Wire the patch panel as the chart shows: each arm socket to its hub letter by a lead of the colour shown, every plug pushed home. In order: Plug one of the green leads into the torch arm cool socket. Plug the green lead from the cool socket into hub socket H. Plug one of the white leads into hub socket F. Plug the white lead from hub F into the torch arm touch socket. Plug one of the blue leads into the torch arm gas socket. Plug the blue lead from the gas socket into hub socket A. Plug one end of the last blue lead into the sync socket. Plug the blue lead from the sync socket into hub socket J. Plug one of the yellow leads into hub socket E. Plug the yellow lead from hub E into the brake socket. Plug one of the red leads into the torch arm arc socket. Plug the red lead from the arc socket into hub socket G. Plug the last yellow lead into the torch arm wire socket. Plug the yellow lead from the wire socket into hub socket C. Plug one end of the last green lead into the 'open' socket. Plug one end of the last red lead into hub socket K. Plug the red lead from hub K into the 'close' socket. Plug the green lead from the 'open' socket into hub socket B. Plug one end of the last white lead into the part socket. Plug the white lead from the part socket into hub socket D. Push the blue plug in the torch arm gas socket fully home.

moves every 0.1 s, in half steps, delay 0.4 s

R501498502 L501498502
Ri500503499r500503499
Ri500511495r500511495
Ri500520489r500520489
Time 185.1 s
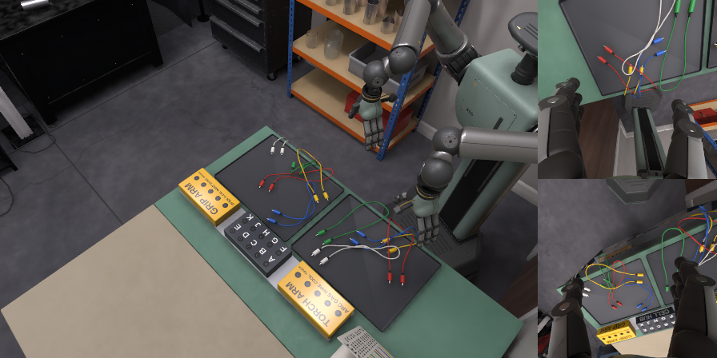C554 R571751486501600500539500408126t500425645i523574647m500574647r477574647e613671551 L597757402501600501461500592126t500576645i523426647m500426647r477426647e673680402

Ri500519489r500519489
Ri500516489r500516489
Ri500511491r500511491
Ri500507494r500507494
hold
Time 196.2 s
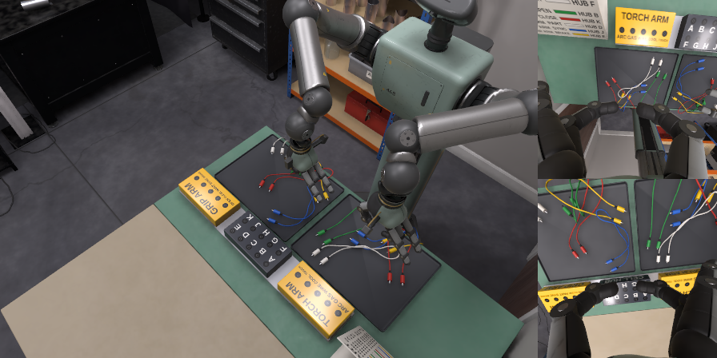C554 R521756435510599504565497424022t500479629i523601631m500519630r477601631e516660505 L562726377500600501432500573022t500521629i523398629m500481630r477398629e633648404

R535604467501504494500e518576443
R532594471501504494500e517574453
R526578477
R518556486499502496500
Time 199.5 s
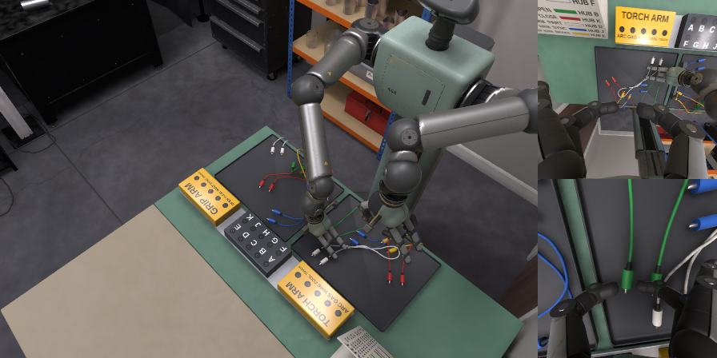C554 R536815422519598508565494425019t500481628i523601631m500518630r477601631e522703481 L563726377500600501432500573022t500521629i523398629m500481630r477398629e633648404

Rt500504500m500496501
Rt500500499m500501500
Rt500503497i500501499m500495497r500501499
Ri500499500r500499500
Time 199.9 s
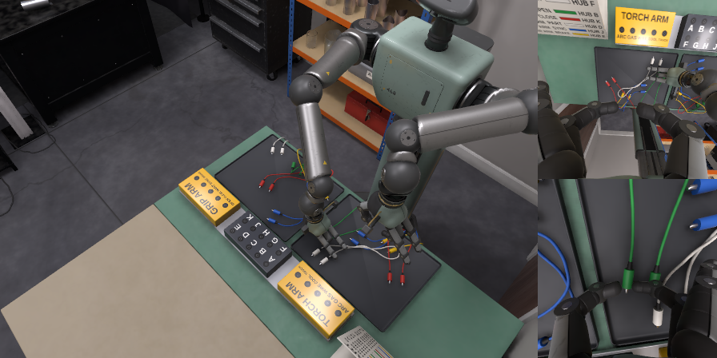C554 R536815422520598508565493425011t500484629i523600632m500512630r477600632e521703481 L562726377500600501432500573022t500521629i523398629m500481630r477398629e633648404

Rt500505498m500493497
Ri500499500m500492497r500499500
R503506505 Lt500501500m500499500
R503500505t500506497i500502498m500491496r500502498 Lt500505500m500495500
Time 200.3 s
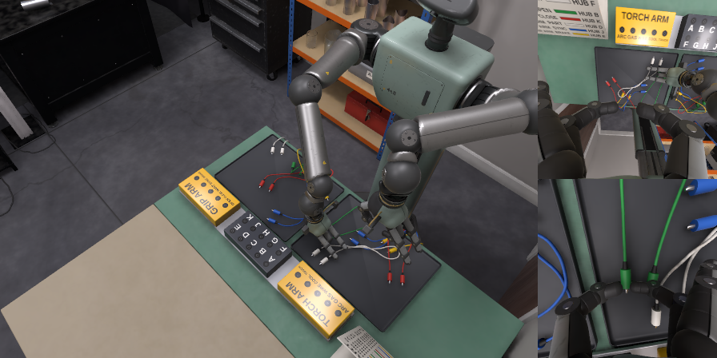C554 R537815421521598507565492425008t500485628i523599632m500511629r477599632e521703482 L562726377500600501432500573022t500521629i523398629m500481630r477398629e633648404

R502492507 Lt500507500m500493500
R502480507t500508496i500503497m500489495r500503497
R501466504m500488494 Lm500497500
R501452502t500509495i500502498m500487492r500502498
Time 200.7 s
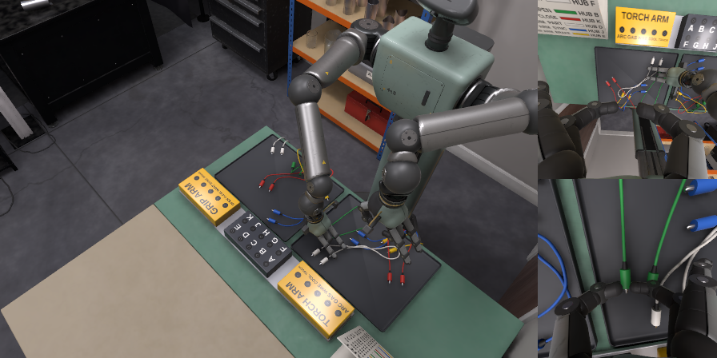C554 R537815421521598507565492425008t500485629i523593637m500510629r477593637e520703482 L562726377500600501432500573023t500521629i523398629m500480630r477398629e633648404

R500446502498502500500t500510495i500501500m500485491r500501500
R491462502491510496500i500499500r500499500
R482484500482520490500i500499500r500499500 L497504505
R474492498475532484500i500496502r500496502 L481524518500504508500
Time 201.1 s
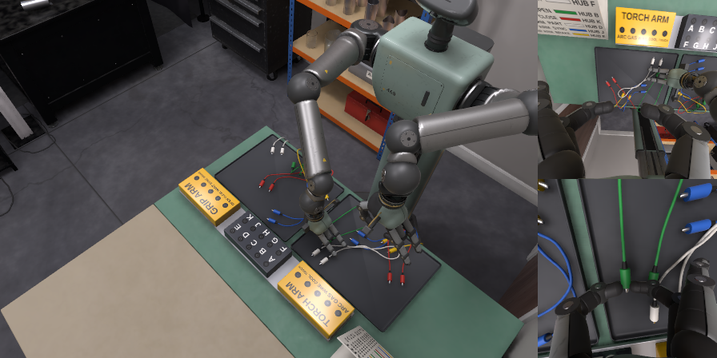C554 R537810422520598508565492425008t500485629i523592638m500510631r477592638e520699483 L562726377500600501432500573035t500527628i523398629m500474631r477398629e633648404

R468492494470538480500t500510493i500493504m500483489r500493504 L466546531502510517500
R469490493468538478500i500493504r500493504e429534592 L457566541504512526500
R471490493469538476500i500493504r500493504e441540591 L451578548505514532500
R471488493468536472500 L449586549504516534500
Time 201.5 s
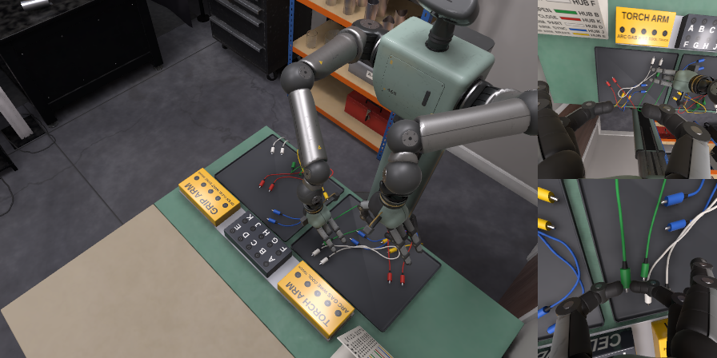C554 R535803421525597496556482419007t500485630i523590639m500511631r477590639e508698494 L562727377499600501432499573036t500528629i523398629m500474631r477398629e634649402

R470490495468534470500t500512492i500496502m500481487r500496502 L445584549502516533500
R468492494471534468500t500514491m500479485 L443586550500514535500
R468492494471534466500i500499500m500478484r500499500 L444586552500514535500
R471490493470530464500t500515490m500477483 L445584551500514535500
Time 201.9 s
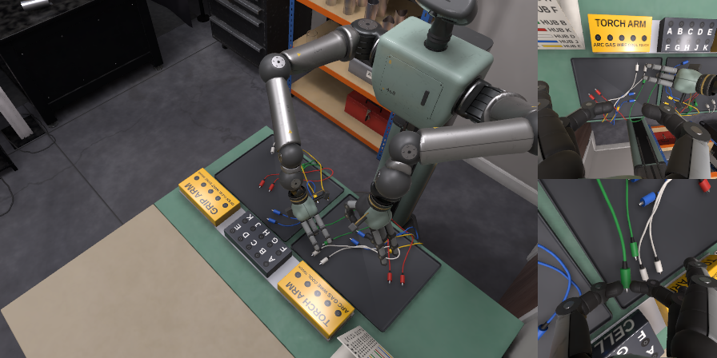C554 R528801418535587465525455414007t500485630i523582643m500511631r477582643e495707515 L551742386481598504441485580036t500528629i523398629m500474631r477398629e640660392

R473492493470528462500i500502499r500502499e498564559 L445586549498514534500e483570475
R474492496473524465500t500516489m500476482 L447588549497514536500e476574480
R479492495478518470500i500502499r500502499 L447586549497512536500
R484494496485514478500t500517488m500475481 L453578542496510532500
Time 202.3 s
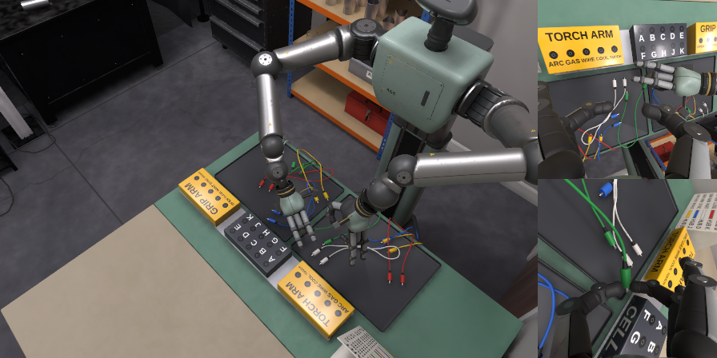C554 R522799416541570441495437422007t500485630i523579645m500510631r477579645e491717529 L540759395461592508454473585036t500528629i523398629m500474631r477398629e641671386

R492498498489508485500t500516489i500499500m500476482r500499500 L461566536495510528500
R498498500494504492500t500512492i500496502m500481487r500496502 L474546525495506519500
Rt500510494i500496502m500484490r500496502 L484532517497504514500
L493516511
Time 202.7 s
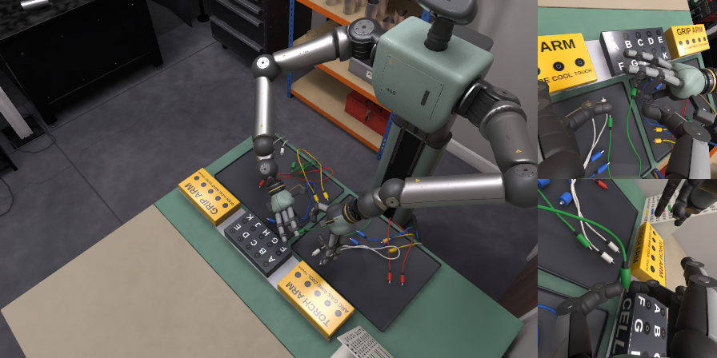C554 R515797414543543421462429440007t500485630i523581644m500510631r477581644e492731541 L525780407438577512473464589036t500528629i523398629m500474631r477398629e635691381

hold
R501498502
hold
hold
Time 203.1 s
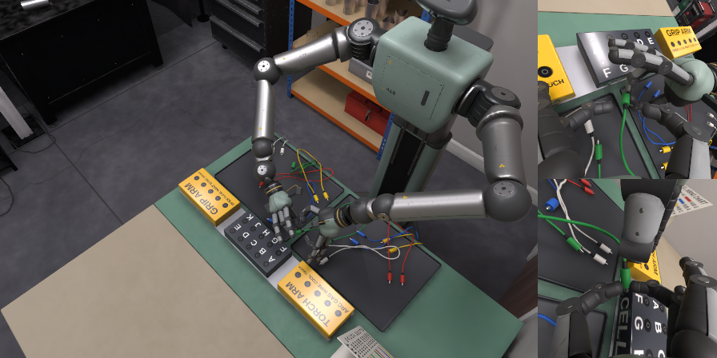C554 R514796413543538418457429444007t500485630i523578645m500510631r477578645e492733542 L519789412429569514482464591036t500528629i523398629m500474631r477398629e632699380

R502498500
L500498500
R502498499 L500498498
hold
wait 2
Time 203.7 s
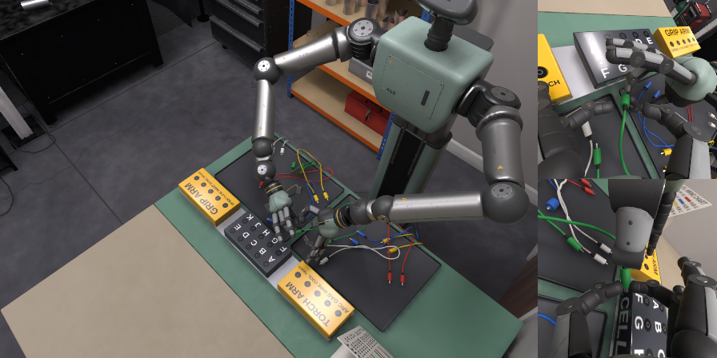C554 R514796413543538418457429444007t500485630i523577646m500510631r477577646e492733542 L519790412429569514482464591036t500528629i523398629m500474631r477398629e632700380

L498508500500500502500t500495500m500503500
L495518497t500494500m500505500
L494522501501500502500m500505500
L492520506m500505500
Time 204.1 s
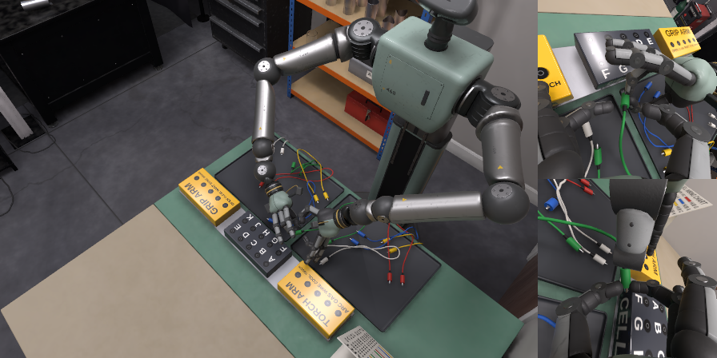C554 R514796413543538418457429444007t500485630i523577646m500510631r477577646e492733542 L519790412429569514482464591036t500528629i523398629m500474631r477398629e632700380

L494514507t500498500m500505500
L497506505t500498500m500505500
Lt500497500m500505500
Lt500496500m500505500
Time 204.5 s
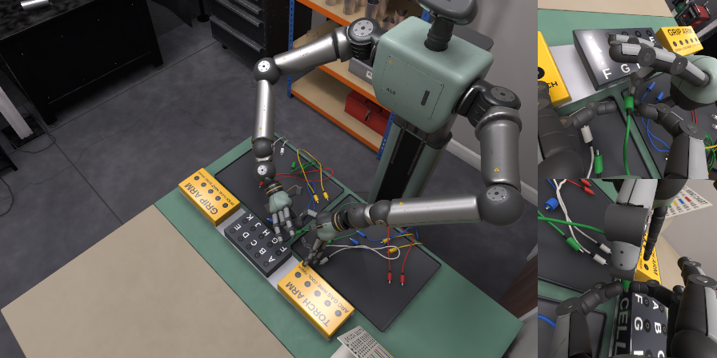C554 R514796413543538418457429444007t500485630i523577646m500510631r477577646e492733542 L517794412428568514483463591026t500523629i523398629m500479631r477398629e630703381

L502498500t500496500m500505500
Lt500496500m500505500
Lt500496500m500505500
Lt500500499m500501500
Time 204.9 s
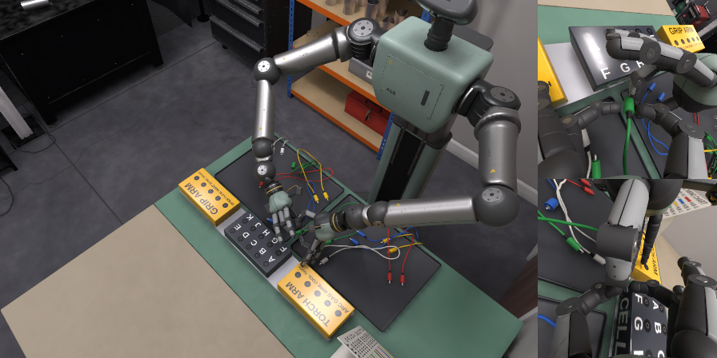C554 R514796413543538418457429444007t500485630i523577646m500510631r477577646e492733542 L517795412428568514483463591017t500520629i523398629m500485631r477398629e629704381

Lt500494496i500502502m500510493r500502502
Lt500487492i500504504m500520485r500504504
Lt500482488i500506505m500526479r500506505
Lt500484489i500506505r500506505
Lt500483489i500506505m500527479r500506505
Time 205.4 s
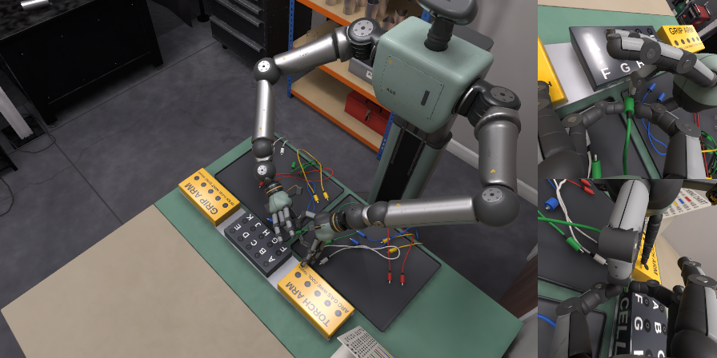C554 R514796413543538418457429444007t500485630i523577646m500510631r477577646e492733542 L517795412428568514483463591011t500518629i523398629m500489631r477398629e629704381

Li500507505r500507505
Li500507505r500507505
Lt500483489i500506504m500528478r500506504
Li500506504r500506504
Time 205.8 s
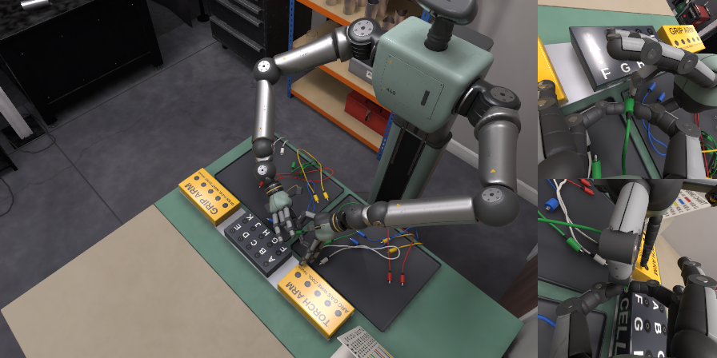C554 R515796413543538418457429444007t500485630i523577646m500510631r477577646e492733542 L516795412428568514483463591008t500516628i523404634m500490630r477404634e629704381

L503498503
hold
Rt500511493i500501500m500483489r500501500
Rt500513492m500481487
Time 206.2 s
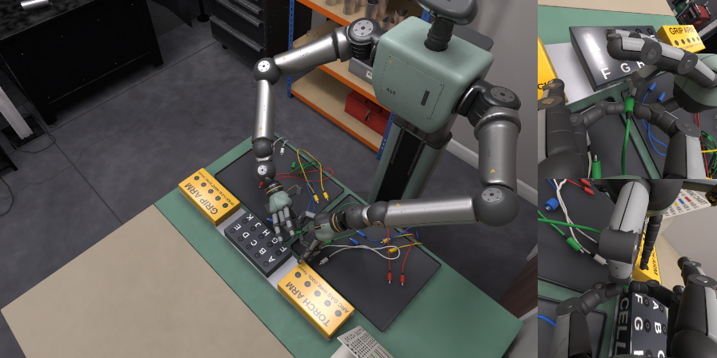C554 R514796413543538418457429444007t500485630i523577646m500510631r477577646e492733542 L516795412428568514483463591008t500515628i523411640m500490630r477411640e629704381

Rt500515490m500478484
Rt500508495m500488493
Rt500499500i500499500m500499500r500499500
Rm500501500 L503496503
Rt500499500
Rt500499500m500502500
Rt500498500m500502500
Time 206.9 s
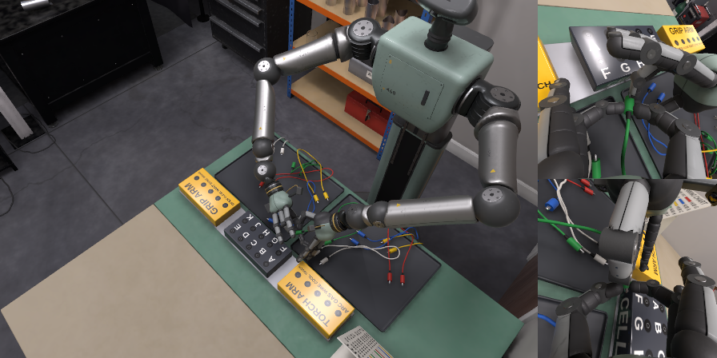C554 R515796413543538418457429444007t500485630i523578645m500510631r477578645e492733542 L517795412428568514483463591008t500515628i523415642m500490630r477415642e629704381

Rt500494500i500502499m500506500r500502499
Rt500492500i500513493m500508500r500513493
Rt500494499i500517491r500517491
Rt500499499i500516490r500516490
Ri500512491r500512491
